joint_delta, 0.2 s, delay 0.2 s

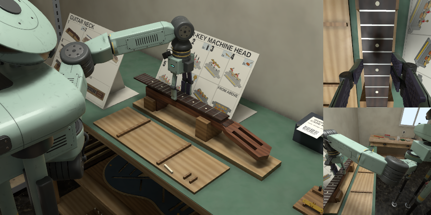R joints -54 111 83 81 70 99 -121, 775 99 991, 0 0 -100, 100 2 0, 51. Torso joints 617. Base. Camera -161 -802 1718, 58 62 -52, 73 -68 0

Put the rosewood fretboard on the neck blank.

R501497506503503498499491 B500500500
